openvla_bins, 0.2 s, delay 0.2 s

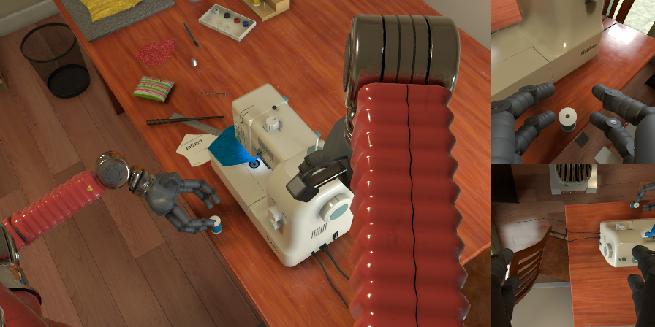R 126 55 563, 6 55 84, -51 -70 49, 126, tips 18 -74 147, 18 74 147, -18 74 147, -18 -74 147. L -86 114 1131, 83 42 35, -20 83 -53, 40, tips 18 28 147, 18 -28 147, -18 -28 147, -18 28 147. Camera 1098, -6 -55 -84

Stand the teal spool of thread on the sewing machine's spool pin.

128 128 128 128 128 128 255 128 128 128 128 128 128 128 128 128 128 128 128 135 135 141 128 128 128 83 128 128 128 128 128 128 128 128 128 128 128 128
